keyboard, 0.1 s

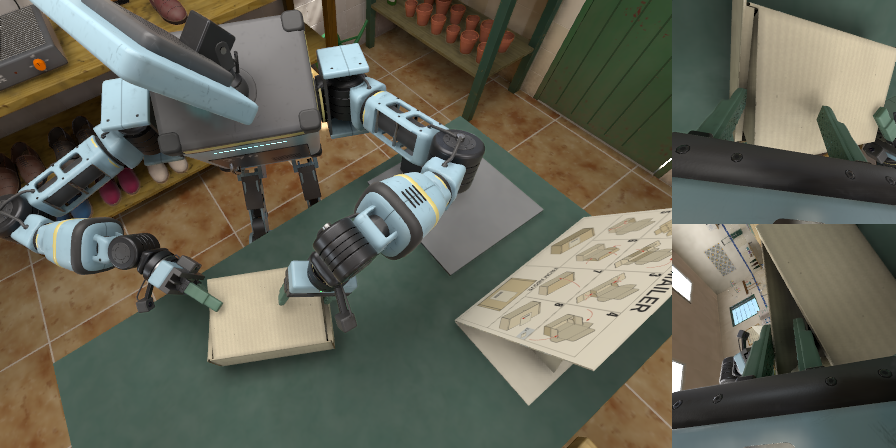R -274 634 187, 85 19 -49, -5 96 29, 22. L -99 625 193, -40 91 -5, -91 -41 -12, 80. Base. Camera 734, -6 87 49, 100 7 0

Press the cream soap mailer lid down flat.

R> a1 L> a1 f7
